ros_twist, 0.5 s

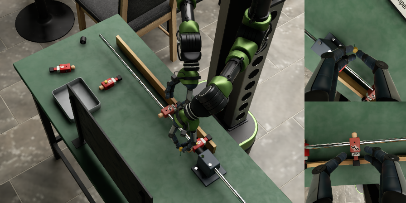R 386 192 108, 50 3 -87, 6 -100 0, 42, tips 0 -30 145, 12 29 147, -12 29 147. L 486 383 136, 26 23 -94, 66 -75 0, 2, tips 0 10 146, 12 -12 147, -12 -5 145. Base. Camera 997 987 1530, -31 -48 -82, -85 53 1

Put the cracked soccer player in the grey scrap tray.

right_twist: {linear: {x: 0.007, y: 0.001, z: -0.024}, angular: {x: 0.00, y: 0.00, z: 0.00}}
right_gripper: {position: 0.042}
right_thumb: {thumb_x: 0.000, thumb_y: 0.000, thumb_z: 0.000}
right_index: {index_x: 0.000, index_y: 0.000, index_z: 0.000}
right_middle: {middle_x: 0.000, middle_y: 0.000, middle_z: 0.000}
left_twist: {linear: {x: 0.000, y: -0.002, z: 0.000}, angular: {x: 0.00, y: 0.00, z: 0.00}}
left_gripper: {position: 0.000}
left_thumb: {thumb_x: 0.000, thumb_y: 0.000, thumb_z: 0.000}
left_index: {index_x: 0.000, index_y: 0.000, index_z: 0.000}
left_middle: {middle_x: 0.000, middle_y: 0.000, middle_z: 0.000}
cmd_vel: {linear: {x: 0.000, y: 0.000}, angular: {z: 0.000}}
